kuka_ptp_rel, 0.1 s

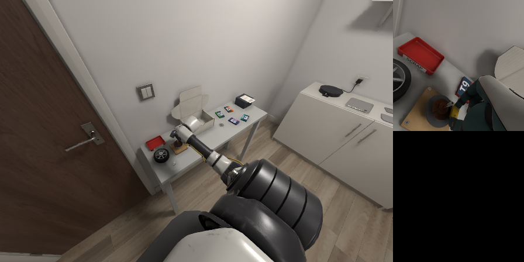R joints 10 30 94 21 -66 14, 496 -420 69, 1 0 -100, 98 -20 1, 6, tips 15 32 124, 15 62 125, 7 44 67, -10 40 59, -21 40 54. Torso joints 403. Base. Head -48 45. Camera 50 -66 708, 47 -53 -71, -75 -67 1

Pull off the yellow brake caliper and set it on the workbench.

PTP_REL {A1 0.03, A2 0.30, A3 0.56, A4 0.21, A5 -0.54, A6 0.24}
GRIP(0.0)
SET_thumb({thumb_x 0.5, thumb_y 1.0, thumb_z -1.0})
SET_middle({middle_x 0.0, middle_y 0.0, middle_z -0.9})
SET_little({little_x -0.3, little_y 0.8, little_z -1.1})
